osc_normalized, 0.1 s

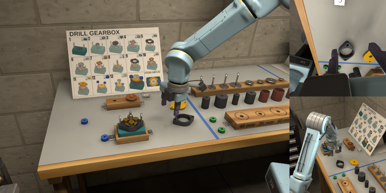R 508 -163 77, 0 0 -100, 64 -77 0, 65. Base. Camera 505 486 506, 15 -85 -50, -98 -18 1

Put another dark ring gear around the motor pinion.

[-0.087, -0.048, -0.058, 0.001, -0.004, -0.096, -0.95, 0.000, 0.000, 0.000]
